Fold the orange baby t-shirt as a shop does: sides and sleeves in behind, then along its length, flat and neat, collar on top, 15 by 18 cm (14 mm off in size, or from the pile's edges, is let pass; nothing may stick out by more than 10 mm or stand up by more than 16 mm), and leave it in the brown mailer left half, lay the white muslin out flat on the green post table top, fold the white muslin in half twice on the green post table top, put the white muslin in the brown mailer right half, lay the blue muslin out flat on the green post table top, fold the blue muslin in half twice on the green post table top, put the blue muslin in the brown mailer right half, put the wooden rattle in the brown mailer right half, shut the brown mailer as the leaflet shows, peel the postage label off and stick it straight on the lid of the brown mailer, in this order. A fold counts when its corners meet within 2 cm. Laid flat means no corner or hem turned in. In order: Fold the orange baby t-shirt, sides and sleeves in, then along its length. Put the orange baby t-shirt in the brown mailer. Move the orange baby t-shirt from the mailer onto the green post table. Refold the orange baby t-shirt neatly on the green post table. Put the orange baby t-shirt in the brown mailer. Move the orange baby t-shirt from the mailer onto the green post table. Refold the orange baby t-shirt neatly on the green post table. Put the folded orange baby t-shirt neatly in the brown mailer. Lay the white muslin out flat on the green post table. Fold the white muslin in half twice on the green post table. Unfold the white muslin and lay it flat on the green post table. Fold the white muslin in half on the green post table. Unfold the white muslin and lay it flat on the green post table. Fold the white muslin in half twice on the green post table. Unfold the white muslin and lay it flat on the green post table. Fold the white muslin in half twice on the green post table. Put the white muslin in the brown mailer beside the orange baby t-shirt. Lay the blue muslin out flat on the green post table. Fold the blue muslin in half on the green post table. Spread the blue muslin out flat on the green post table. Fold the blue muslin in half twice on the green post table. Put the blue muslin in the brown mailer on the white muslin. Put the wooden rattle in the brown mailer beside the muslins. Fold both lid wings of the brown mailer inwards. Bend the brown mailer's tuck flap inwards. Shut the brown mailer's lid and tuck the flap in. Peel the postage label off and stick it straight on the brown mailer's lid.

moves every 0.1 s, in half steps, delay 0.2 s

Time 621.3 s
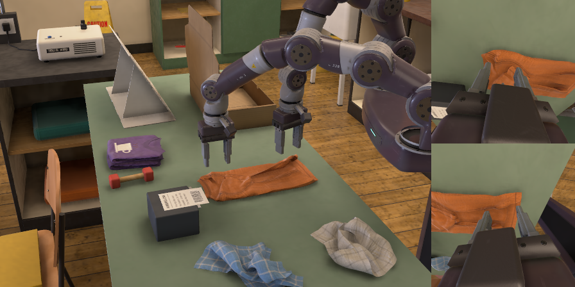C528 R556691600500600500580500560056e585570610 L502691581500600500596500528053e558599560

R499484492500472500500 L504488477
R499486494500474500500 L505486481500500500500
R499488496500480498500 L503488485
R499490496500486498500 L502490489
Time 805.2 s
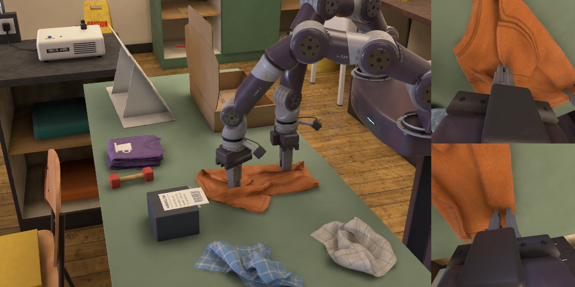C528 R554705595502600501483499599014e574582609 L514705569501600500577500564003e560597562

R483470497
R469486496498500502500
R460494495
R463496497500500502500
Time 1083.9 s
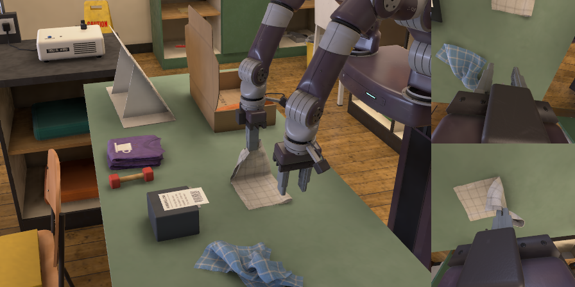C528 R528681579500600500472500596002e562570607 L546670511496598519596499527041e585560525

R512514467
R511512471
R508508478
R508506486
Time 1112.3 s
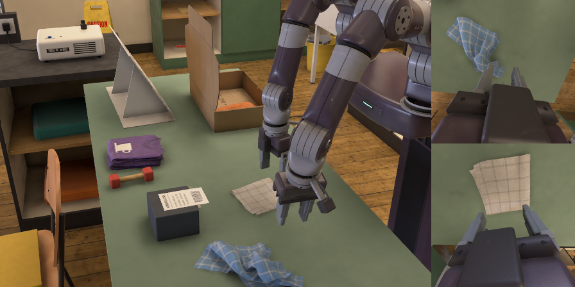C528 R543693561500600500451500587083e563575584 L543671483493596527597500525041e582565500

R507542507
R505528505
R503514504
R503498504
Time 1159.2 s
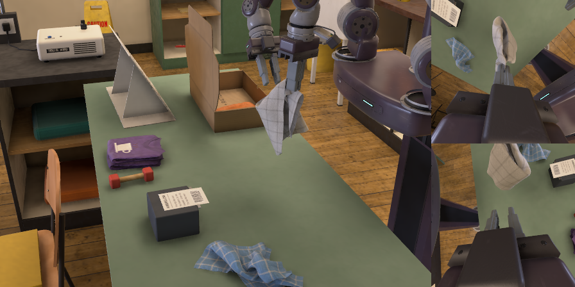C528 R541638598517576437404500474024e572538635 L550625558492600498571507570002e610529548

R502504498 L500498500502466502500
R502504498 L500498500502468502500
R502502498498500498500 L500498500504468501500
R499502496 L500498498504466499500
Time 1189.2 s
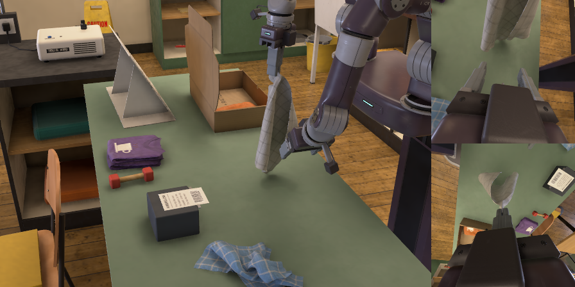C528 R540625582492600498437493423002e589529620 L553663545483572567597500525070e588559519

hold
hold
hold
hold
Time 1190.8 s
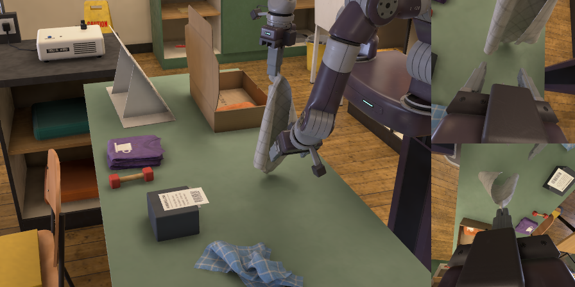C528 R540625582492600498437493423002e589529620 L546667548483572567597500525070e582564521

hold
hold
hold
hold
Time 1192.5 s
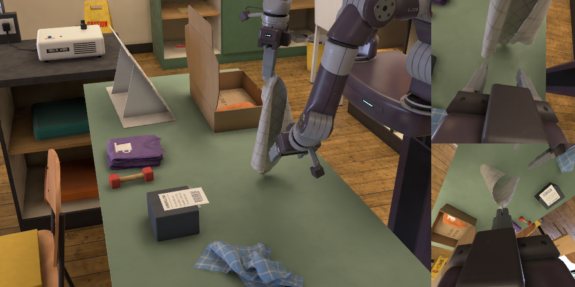C528 R536624580491600498468495405002e586530618 L547668550482571568597500525060e582565522

R491498496500476502500 L507500505
R491498496502476502500 L507498505500500500496
R491498498502476502500 L507498503
R491498498502474502500 L505500503502500502500
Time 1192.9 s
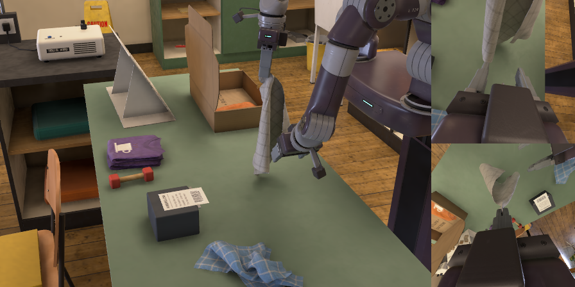C528 R533625578490599498487496401002e585531617 L548669551482570569597500525056e583565522

R491498496502474502500 L505500503
R491498496500476502500 L507498503500500500496
R493498495500476502500 L507498505
R493498497502476502500 L507498505
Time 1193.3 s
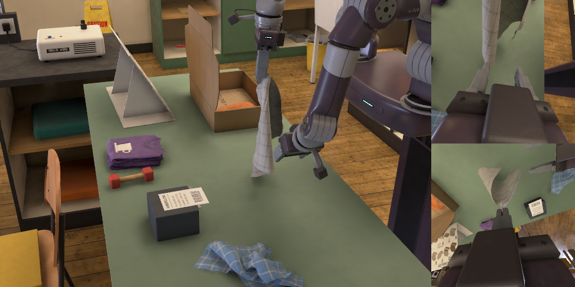C528 R531624577489599498507498400002e583531616 L549669551482570569597500525052e583565521

R493498497502478502500
R493498497500480502500 L505500503502500500500
R493498497500484502500 L505500503
R496498499500488502500 L505498503500500502497
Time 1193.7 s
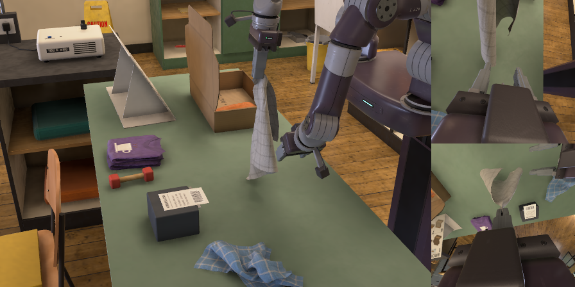C528 R529624576489599497524500403002e582532615 L550669551482570569597500525052e583565522

hold
R502498502500498500500
hold
hold
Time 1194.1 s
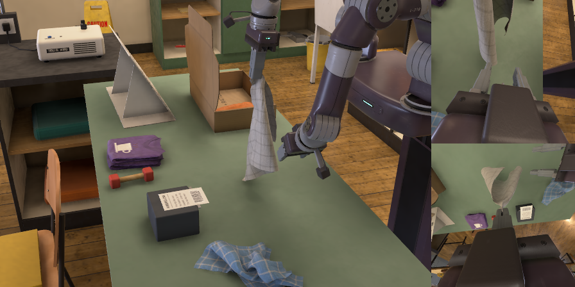C528 R528624576488599496531500405002e582532615 L550669552482569570597501525049e583565522

hold
hold
hold
hold
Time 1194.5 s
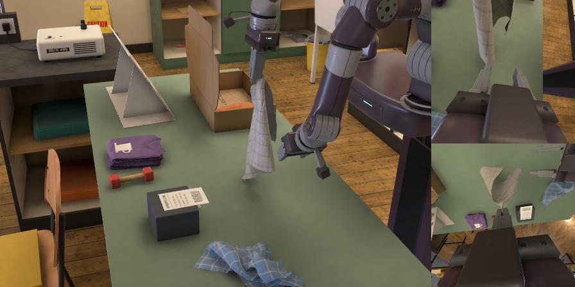C528 R528624575488599497531500405002e581532615 L550669552482569570597500525049e583565522

hold
hold
hold
hold
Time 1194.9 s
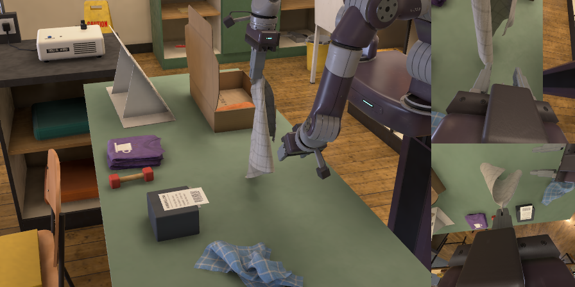C528 R528624576488599497531500405002e581532615 L550669552482569570597500525049e583565522

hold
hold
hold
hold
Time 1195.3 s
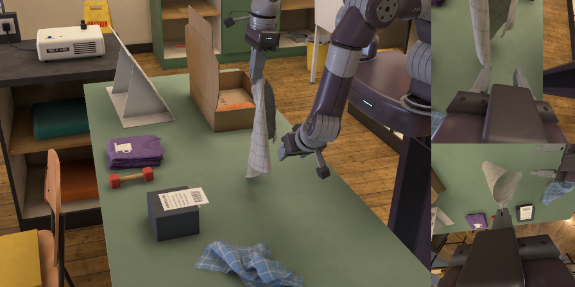C528 R528624576488599497531500405002e581532615 L550669552482569570597500525049e583565522

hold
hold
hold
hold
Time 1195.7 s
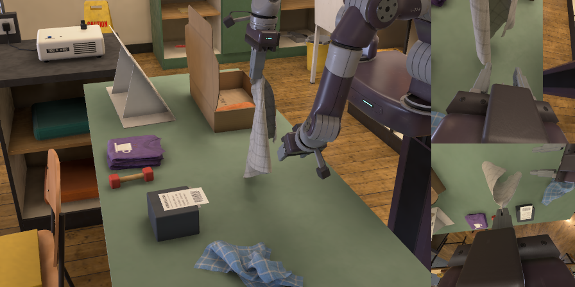C528 R528624576488599497531500405002e581532615 L550669552482569570597500525049e583565522

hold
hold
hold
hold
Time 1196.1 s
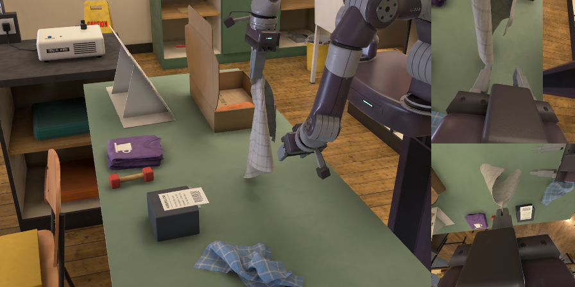C528 R528624576488599497531500405002e581532615 L550669552482569570597500525049e583565522

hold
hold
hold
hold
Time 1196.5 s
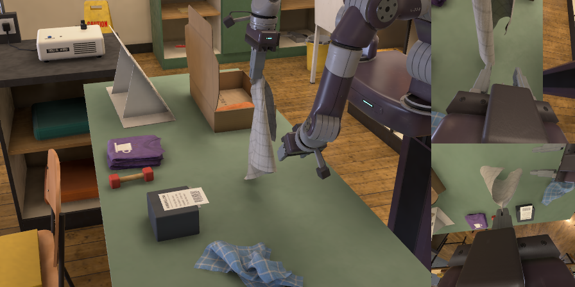C528 R528624576488599497531500405002e581532615 L550669552482569570597500525049e583565522

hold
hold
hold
L500498508502500500497
L497496517
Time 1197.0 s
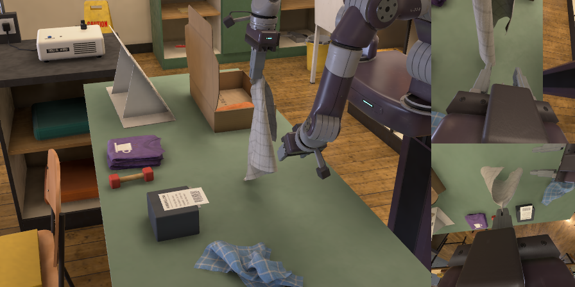C528 R528624576488599497531500405002e581532615 L550669552482569570597500525049e583565522

L494494523502500502496
Re502500500 L493492530504500501490e488498512
L493490536506500501500
L491490538507500503495
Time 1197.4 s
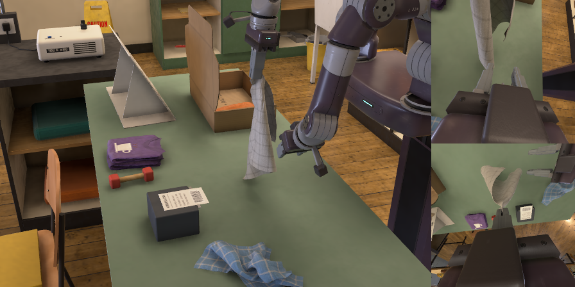C528 R528624576488599497531500405002e581532615 L549668557482568571597500525036e582565524

L490490534507500503500
L492492532504500501497
L495492525504500501500
L497494519
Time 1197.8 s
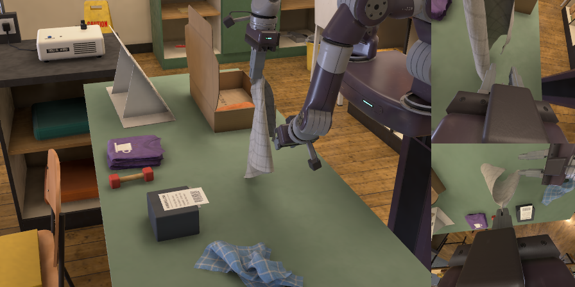C528 R528624576488599497531500405002e581532615 L546666564481564574597500525028e580565528

L500496510502500502500
hold
hold
hold
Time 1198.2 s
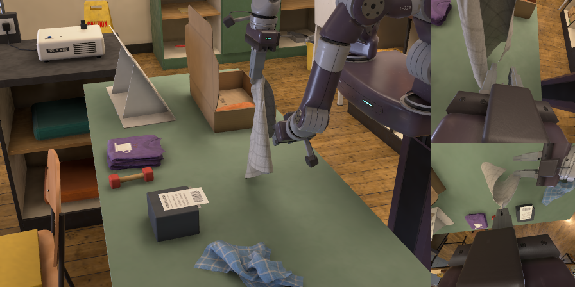C528 R528624576488599497531500405002e581532615 L546666567481563575597500525028e580565529

hold
hold
hold
hold
hold
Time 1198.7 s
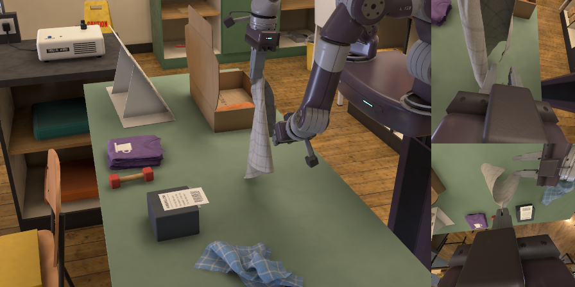C528 R528624576488599497531500405002e581532615 L546666567481563575597500525028e580565529

hold
hold
hold
hold
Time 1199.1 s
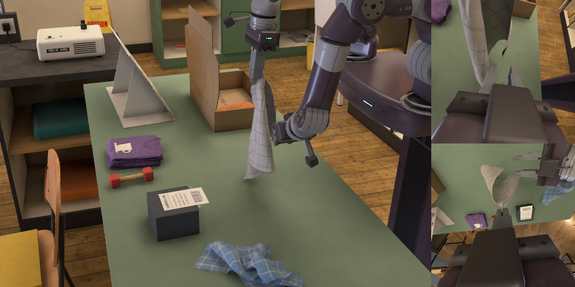C528 R528624576488599497531500405002e581532615 L546666567481563575597500525028e580565529

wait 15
L500504502
L500508502
L500508502
L500508502502500500500
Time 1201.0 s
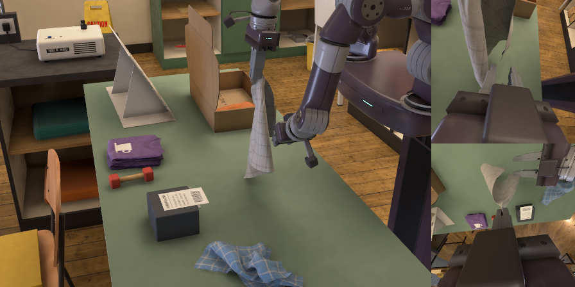C528 R528624576488599497531500405002e582532615 L546667567481563575597500525028e580566529

L500510502
L500510502500500502500
L500508502500500502500
L500508502
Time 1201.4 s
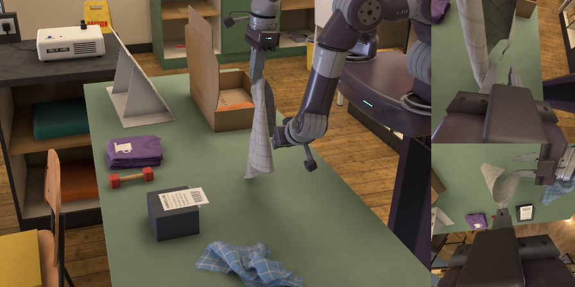C528 R528624576488599497531500405002e582532615 L545669567481562576597500524028e578569529

hold
hold
hold
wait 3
L501500506
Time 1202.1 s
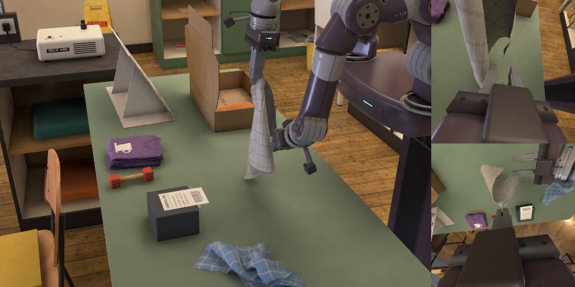C528 R528624576488599497531500405002e582532615 L545670567481562576597500524028e578570529

L498500511
L497500515
L497500519
L496500521
L496500521
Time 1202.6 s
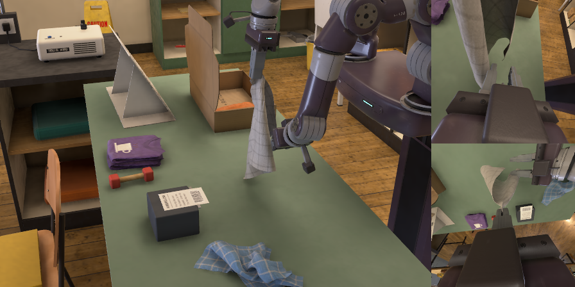C528 R528624576488599497531500405002e582532615 L544671570481562576597500524028e577570531

L496500521
L495498519
L497498515
L498500511
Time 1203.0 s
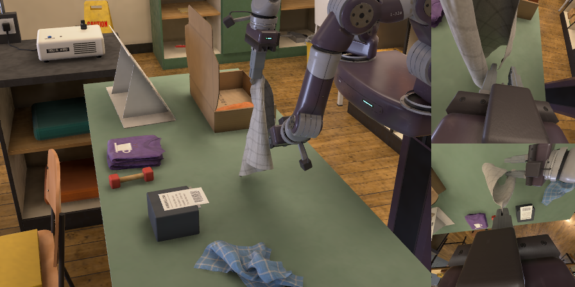C528 R528624576488599497531500405002e582532615 L543671574481562576597500524028e576571534

L501500506
hold
hold
hold
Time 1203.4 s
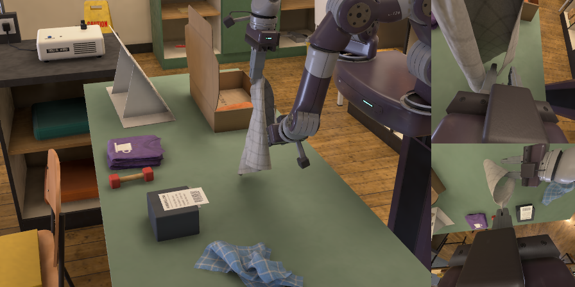C528 R528624576488599497531500405002e582532615 L542671576481562576597500524028e576571535

hold
hold
hold
hold
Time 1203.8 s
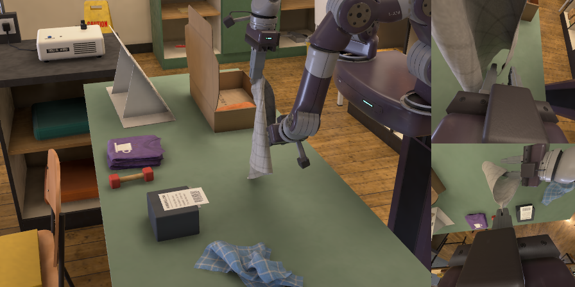C528 R528624576488599497531500405002e582532615 L542671576481562576597500524028e576571535

hold
hold
hold
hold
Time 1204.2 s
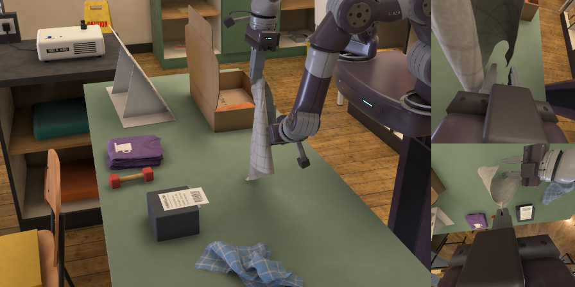C528 R528624576488599497531500405002e582532615 L542671576481562576597500524028e576571535

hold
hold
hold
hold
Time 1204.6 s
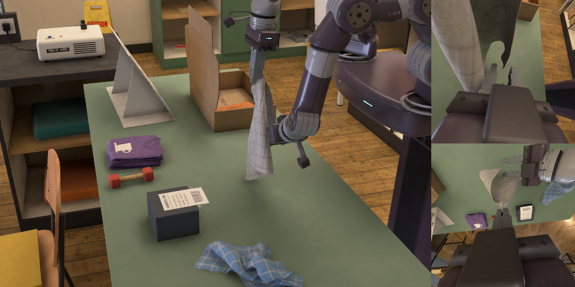C528 R528624576488599497531500405002e582532615 L542671576481562576597500524028e576571535

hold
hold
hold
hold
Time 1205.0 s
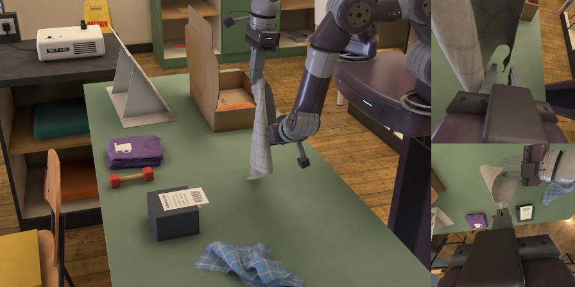C528 R528624576488599497531500405002e582532615 L542671576481562576597500524028e576571535

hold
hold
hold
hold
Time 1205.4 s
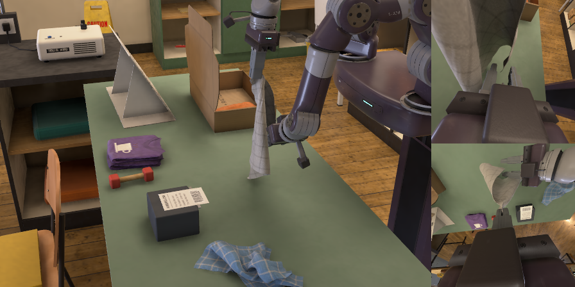C528 R528624576488599497531500405002e582532615 L542671576481562576597500524028e576571535

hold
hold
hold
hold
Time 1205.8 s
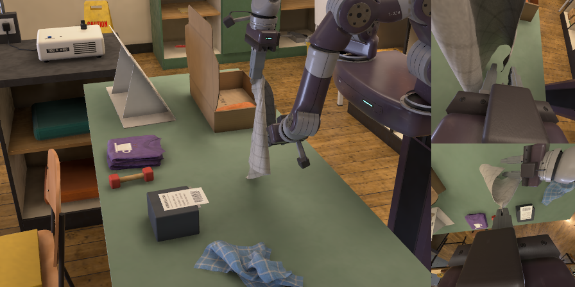C528 R528624576488599497531500405002e582532615 L542671576481562576597500524028e576571535

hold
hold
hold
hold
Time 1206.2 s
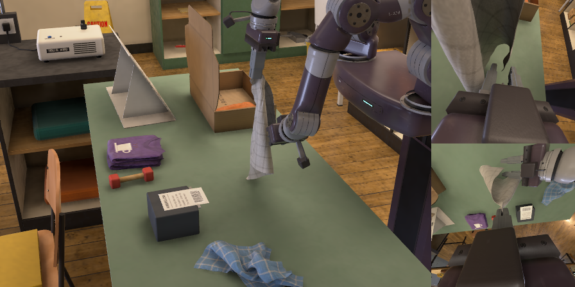C528 R528624576488599497531500405002e582532615 L542671576481562576597500524028e576571535

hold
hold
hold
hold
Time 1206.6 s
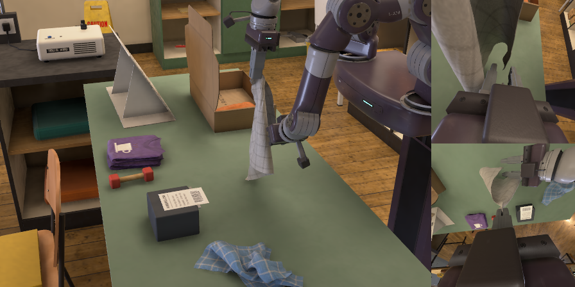C528 R528624576488599497531500405002e582532615 L542671576481562576597500524028e576571535

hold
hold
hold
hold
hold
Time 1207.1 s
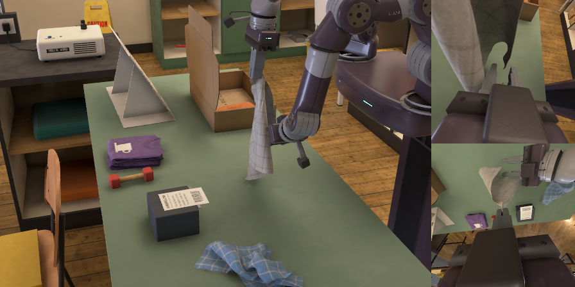C528 R528624576488599497531500405002e582532615 L542671576481562576597500524028e576571535

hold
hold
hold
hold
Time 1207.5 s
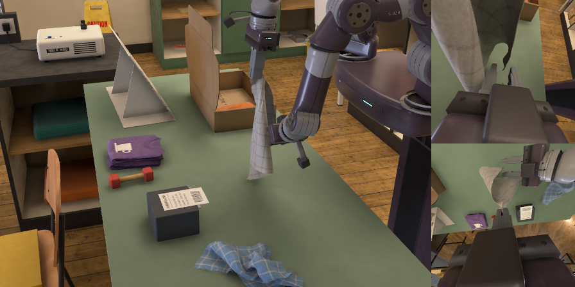C528 R528624576488599497531500405002e582532615 L542671576481562576597500524028e576571535

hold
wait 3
L501498504500500500493
L501500506500500500486
L503500506
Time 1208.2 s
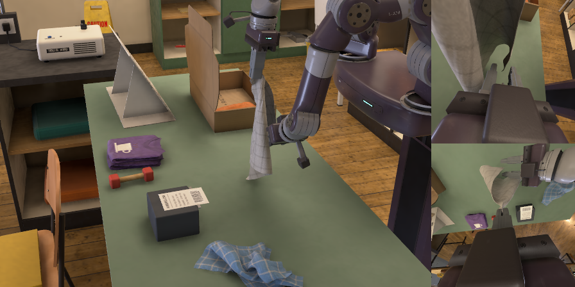C528 R528624576488599497531500405002e582532615 L542671576481562576597500524028e576571535

L503500504
hold
hold
L502498502500500500494
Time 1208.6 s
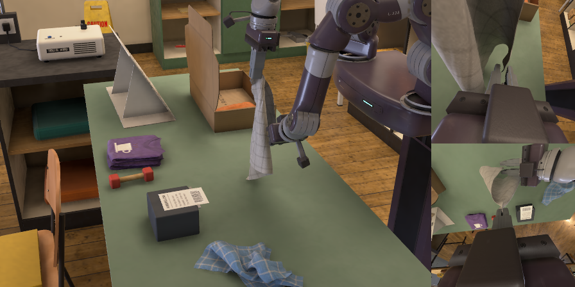C528 R528624576488599497531500405002e582532615 L542671577481562576597500524014e576571536

hold
L502500502500500500493
hold
hold
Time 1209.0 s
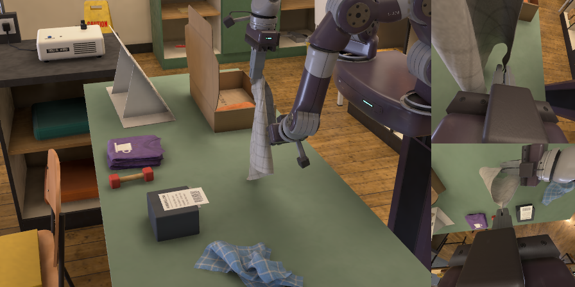C528 R528624576488599497531500405002e582532615 L542672577481562576597500524002e576571536

hold
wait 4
R503498504500504500500 L504496497498500500500
R504500509500510500500 L504492491496500499500
R507500513500516498500 L506490487493500497500
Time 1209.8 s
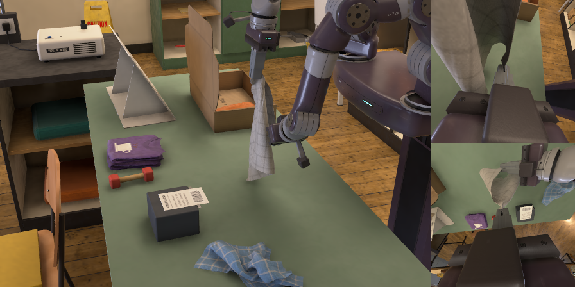C528 R528624576488599497531500405002e582532615 L543672577481562576597500524002e576571536

R507500515500520498500 L505490485491500498500
R508500519500524498500 L507490482489500498500
R508500521497526496500 L508488480487500498500
R508500521497526496500 L510488480487500496500
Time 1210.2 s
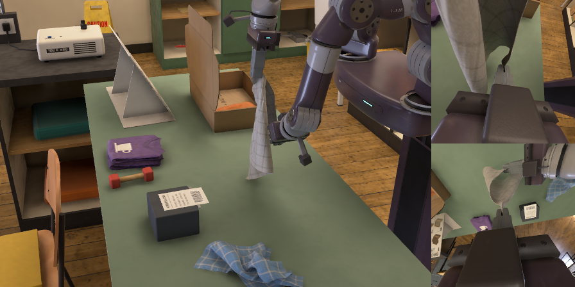C528 R529625578489599498518500402002e582532616 L543670574481566573597500525002e578567535

R506500521499526496500 L508486480487500496500
R508500521499526496500 L509486482487500496500
R508500521500528498500 L509486482489502496500
R508500521500528498500 L507484484489502498500
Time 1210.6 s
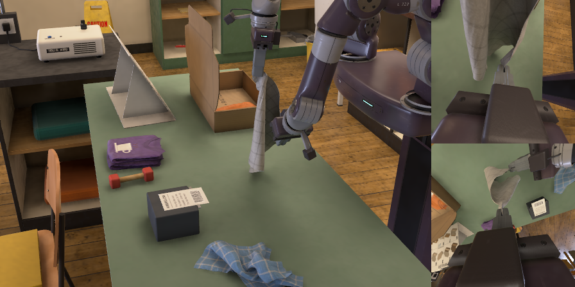C528 R530625583492600498497498400002e583531618 L545667569483573566597500525002e582561535

R508500519500526498500 L509484484487500496500
R508502521500526498500 L508482486483500495500
R508502523500528498500 L510480486481500495500
R510502522500528498500 L510478486481502495500
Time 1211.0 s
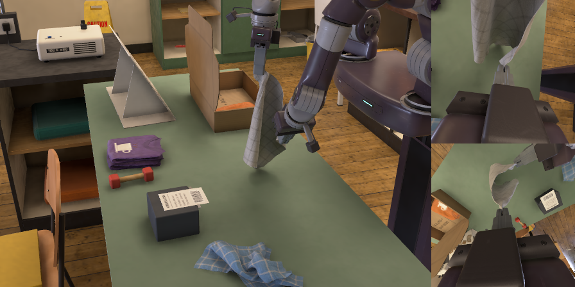C528 R531626587493600499476497403002e584530620 L547664565485580559597500525002e585555536

R510502521500526498500 L510476486480502494500
R508502521500526498500 L508474486480500494500
R508502521500528498500 L508474486481500495500
R510504522500528498500 L510474488479500496500
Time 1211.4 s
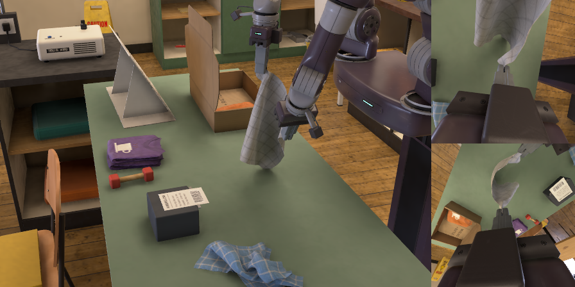C528 R533626592495600499457497410002e585530622 L548659562488588546597500525002e589547539

R510504522500526498500 L510472490478500494500
R510502521500526498500 L511470492480502494500
R512502520500526498500 L509470492480502494500
R512504518500526498500 L509470494480500494500
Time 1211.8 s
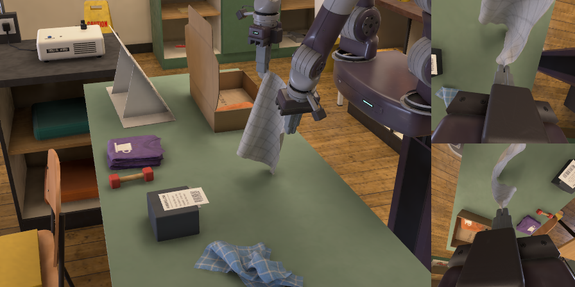C528 R535628597496600499439497421002e586529624 L550653559491594532597501525002e593540542

R512504518500528500500 L508470499478500494500
R512504518500528500500 L508470499478500494500
R512504518500526498500 L508468499478500494500
R511504516502526498500 L508468499478500494500
